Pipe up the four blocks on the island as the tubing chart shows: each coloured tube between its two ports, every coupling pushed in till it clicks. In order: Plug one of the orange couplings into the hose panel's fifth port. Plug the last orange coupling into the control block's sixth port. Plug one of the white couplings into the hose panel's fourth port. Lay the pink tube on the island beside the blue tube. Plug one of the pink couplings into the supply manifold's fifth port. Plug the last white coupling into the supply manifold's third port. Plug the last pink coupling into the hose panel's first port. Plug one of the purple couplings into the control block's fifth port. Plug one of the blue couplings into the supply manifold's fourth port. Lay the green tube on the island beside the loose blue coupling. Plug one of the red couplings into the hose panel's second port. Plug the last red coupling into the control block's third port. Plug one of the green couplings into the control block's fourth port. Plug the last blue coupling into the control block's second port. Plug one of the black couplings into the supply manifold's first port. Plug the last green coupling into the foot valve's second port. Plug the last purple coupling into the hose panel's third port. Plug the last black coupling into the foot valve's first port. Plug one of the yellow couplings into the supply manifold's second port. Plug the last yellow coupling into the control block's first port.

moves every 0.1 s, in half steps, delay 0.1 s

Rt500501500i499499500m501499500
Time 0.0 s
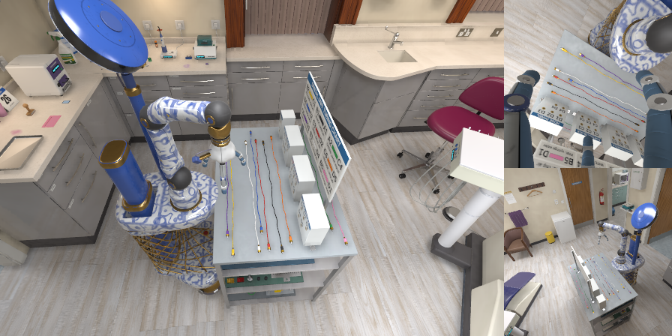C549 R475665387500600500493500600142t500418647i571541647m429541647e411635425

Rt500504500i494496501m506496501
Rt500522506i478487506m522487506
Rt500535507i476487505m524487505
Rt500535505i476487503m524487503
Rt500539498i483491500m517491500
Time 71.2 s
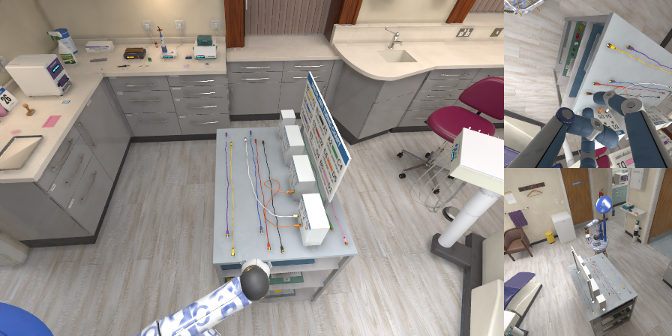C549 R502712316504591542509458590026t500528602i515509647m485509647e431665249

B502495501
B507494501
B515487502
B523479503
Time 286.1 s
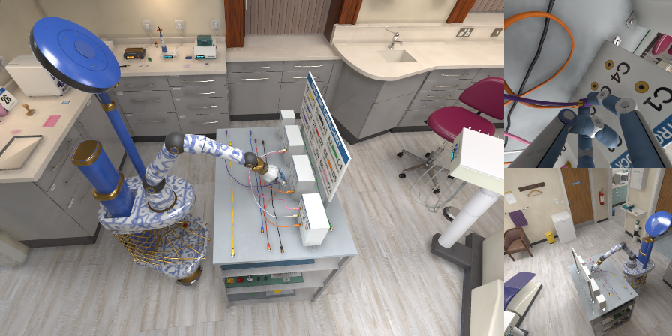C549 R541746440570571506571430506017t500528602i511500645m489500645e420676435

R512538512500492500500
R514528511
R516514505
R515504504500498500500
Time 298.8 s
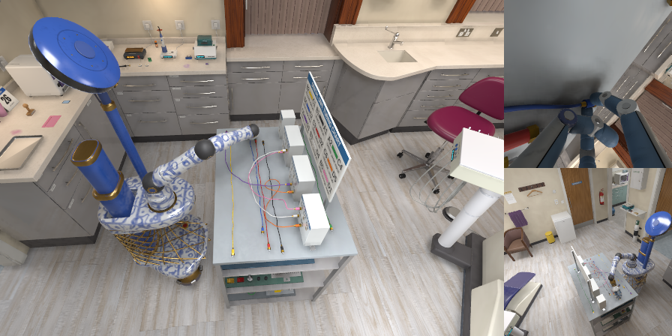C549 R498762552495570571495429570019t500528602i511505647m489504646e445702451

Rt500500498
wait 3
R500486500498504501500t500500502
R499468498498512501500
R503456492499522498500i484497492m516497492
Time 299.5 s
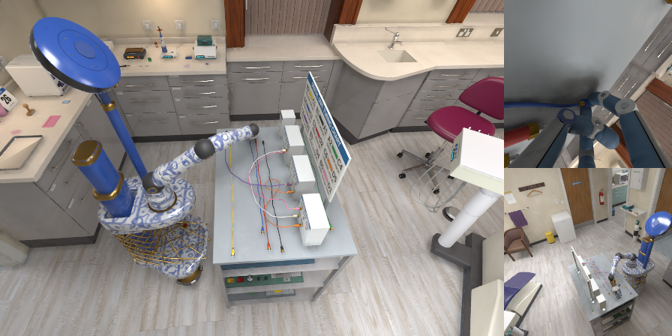C549 R498761552497570571497429570018t500528602i511502646m489501646e444701451

R509456482499530498500i484499493m516499493
R516462474500534500500
R519468471500536500500t500500499
R520472468500538500500
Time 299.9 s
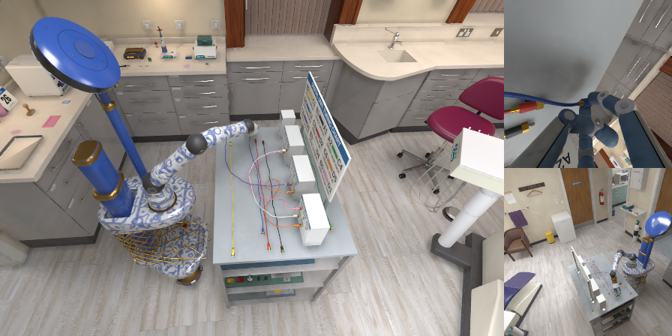C549 R501752547515571569515429569018t500528602i511502647m489501646e435689448

R520474468500538500500
R522476467500536500500
R523478466498536501500
R523482466497538499500
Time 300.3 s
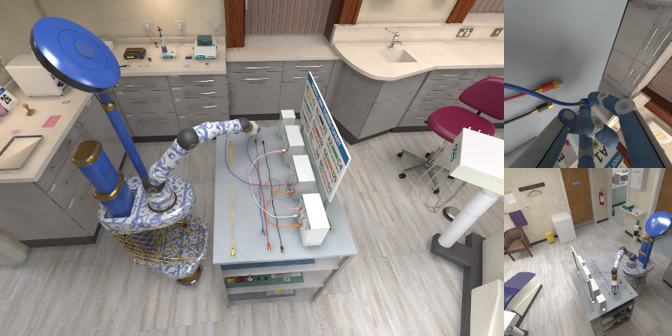C549 R506747541531571564531429563018t500528602i511502647m489501646e429683448

R523486466499538498500
R525490465499536498500
R525494465500536500500
R526496467500538500500
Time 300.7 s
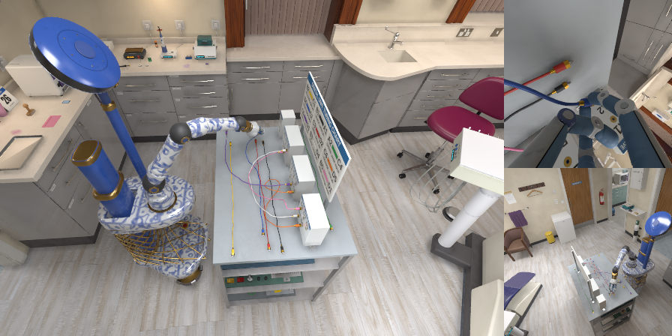C549 R512745533547571553547429553018t500528602i511502647m489501646e421678452

R528498466497538499500
R527500464497538499500
R525500465499538498500
R528500466500538500500
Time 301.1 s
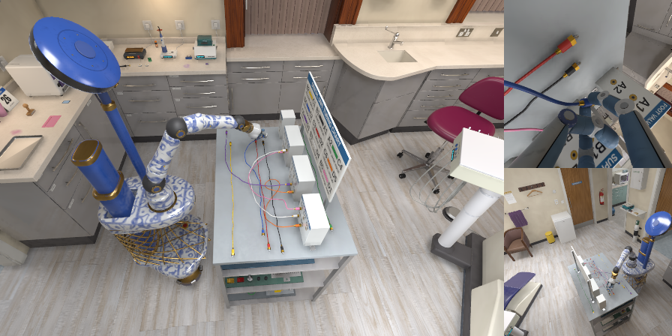C549 R518744525560571538560429538018t500528602i511502647m489501646e416677459

R529500468498536501500
R529500468497536499500
R528500466497538499500
R531500469499538498500
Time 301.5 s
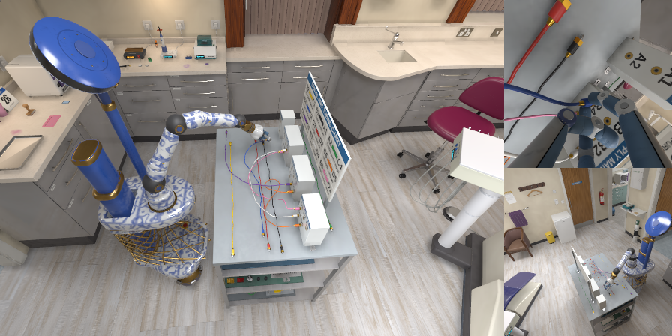C549 R525744518567571521568430521018t500528602i511502647m489501646e413678468

R534504474499534498500
R539508483497522499500
R539512490497510499500
R526510494
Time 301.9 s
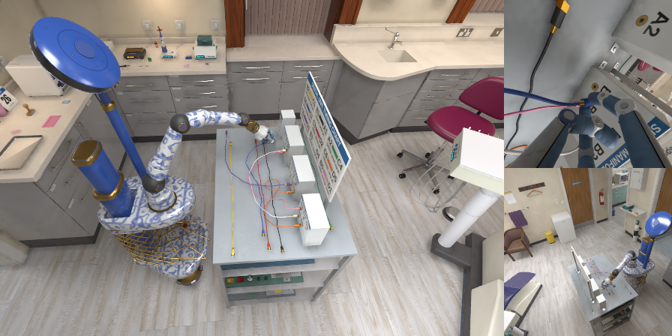C549 R533745512570571507571429507018t500528602i511502647m489501646e415684476

hold
hold
R500498500
Rt500500501i493500498m507501498
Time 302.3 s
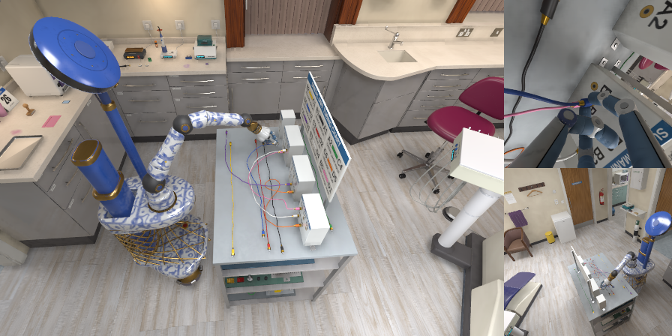C549 R535746512571571506570429507018t500528602i511502647m489501646e418686476

Ri482495489m517497489
R500500500
Ri482495489m517497490
Ri483497491
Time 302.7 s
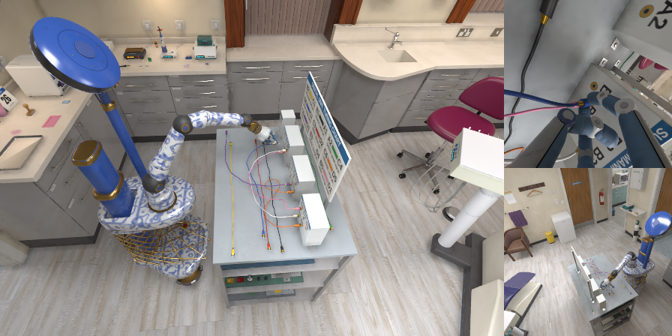C549 R535746512571571506570429507017t500528603i511501646m489500645e418686476

Rt500500499i483498491
hold
hold
hold
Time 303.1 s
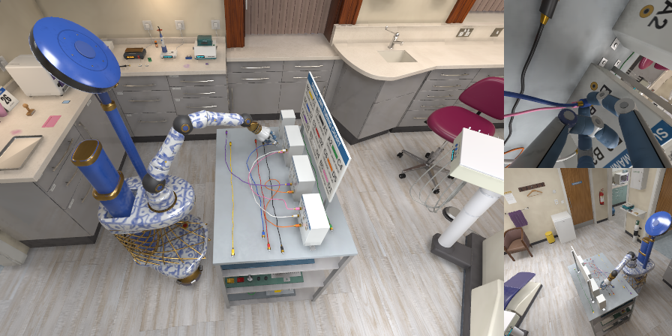C549 R535746512571571506570429507017t500528602i511501645m489500645e418686476

hold
R504518504t500500501
R510538511
R513540513502498499500
R514530511
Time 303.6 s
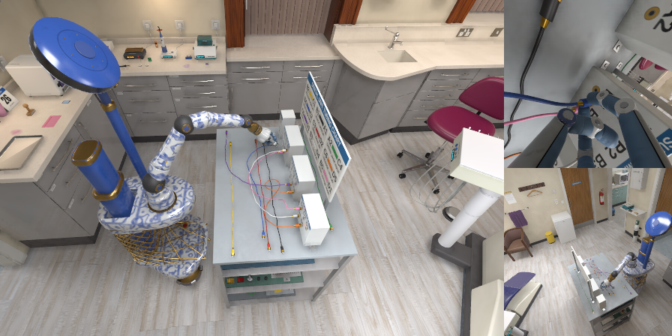C549 R536750513570571506570429507018t500528602i511501645m489500645e419688478

R515514504
R517506503t500500499
R523500502
R530498501
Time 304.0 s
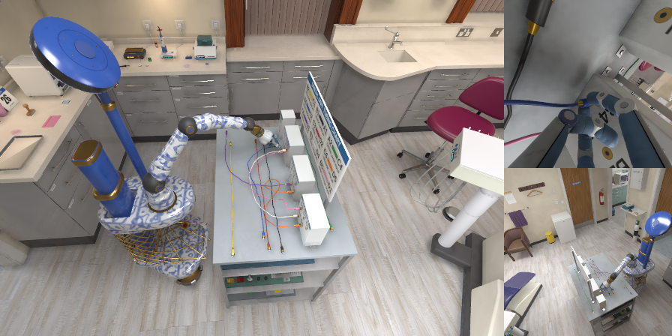C549 R539754515571570507570429507017t500528602i511501645m489500645e423691479

R522498500
hold
hold
hold
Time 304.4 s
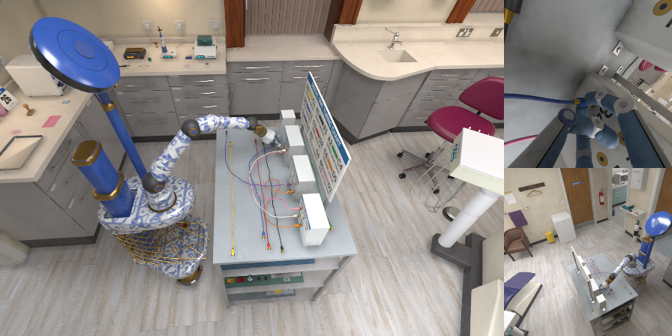C549 R543754515571570507570429507018t500528602i510498644m489496644e426694479

hold
hold
hold
hold
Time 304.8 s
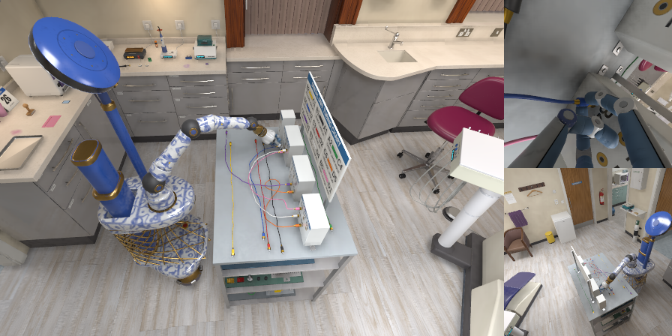C549 R543754515571570507570429507018t500528602i510498644m489496644e426694479

R505498497500498500500
R505496497500494500500
hold
R508498498
